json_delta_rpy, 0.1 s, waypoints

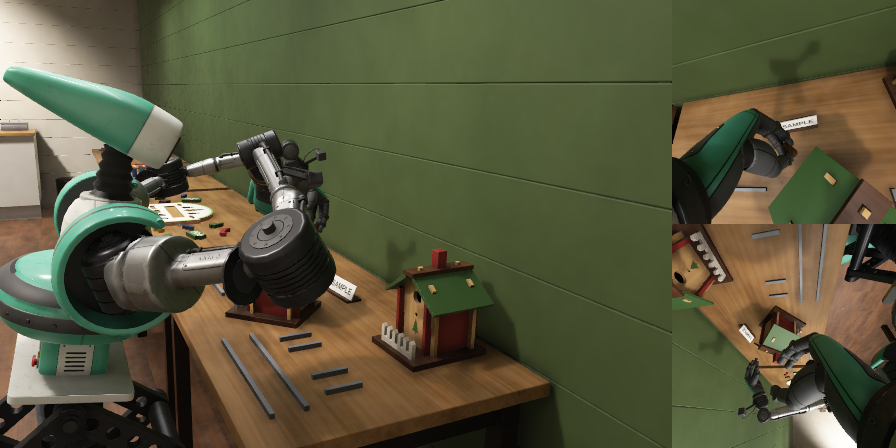R 413 11 365, 67 74 -3, -24 17 -95, 34, tips 15 22 124, 24 71 126, 6 72 125, -10 41 65, -22 39 60. L 605 335 210, -21 -35 -91, -88 -33 33, 1, tips 14 -37 124, 24 -59 126, 6 -49 123, -10 -43 56, -22 -42 51. Base. Camera -1 -1081 576, 42 88 -23, 91 -42 2

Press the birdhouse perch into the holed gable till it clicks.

{"right": {"position": {"x": 0.3, "y": -0.6, "z": -0.6}, "thumb": {"thumb_x": -0.1, "thumb_y": -0.1, "thumb_z": 0.2}, "index": {"index_x": 0.0, "index_y": -0.5, "index_z": -0.5}, "middle": {"middle_x": 0.0, "middle_y": -0.1, "middle_z": -0.3}, "ring": {"ring_x": 0.0, "ring_y": 0.1, "ring_z": -0.4}, "little": {"little_x": 0.0, "little_y": 0.1, "little_z": -0.5}}, "left": {"position": {"x": -16.9, "y": -36.2, "z": 30.0}, "rotation": {"roll": -8.4, "pitch": 4.8, "yaw": -2.4}, "grip": 0.00, "thumb": {"thumb_x": 2.7, "thumb_y": -10.9, "thumb_z": -3.7}, "index": {"index_x": -2.1, "index_y": 9.8, "index_z": -3.2}, "middle": {"middle_x": -0.2, "middle_y": 0.9, "middle_z": 0.4}, "ring": {"ring_x": -0.1, "ring_y": -0.3, "ring_z": -0.2}, "little": {"little_x": 0.7, "little_y": 0.3, "little_z": -0.5}}, "base": {"forward": 0.1, "left": 0.2, "turn_left": 0.0}}
